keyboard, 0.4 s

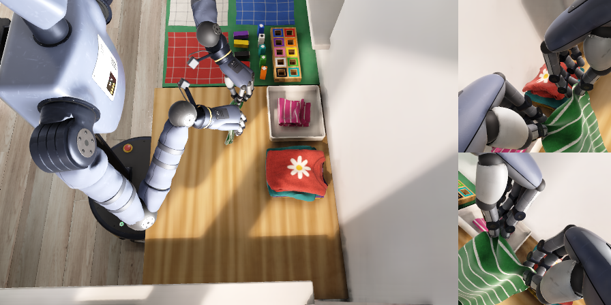R 18 1005 501, 19 98 10, 95 -21 25, 0, tips 19 45 121, 25 59 126, 4 56 125, -13 50 122, -27 52 109. L 39 999 579, 8 96 -27, -80 23 56, 0, tips 15 -37 126, 22 -51 126, 2 -48 126, -13 -46 122, -28 -49 109. Base. Camera 1985, 1 93 37, 100 -1 0

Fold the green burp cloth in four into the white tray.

R> d19 r28 w25 q3 l2 L> d14 r30 w26 q3 l2
